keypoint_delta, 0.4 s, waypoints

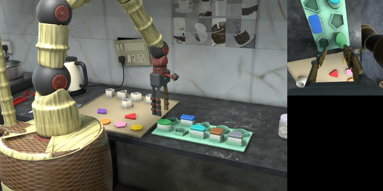R 53 608 1435, 1 100 -1, -61 0 -80, 63. Camera 709, -2 35 94, 100 5 0

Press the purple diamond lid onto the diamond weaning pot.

R370500591505501494492500504
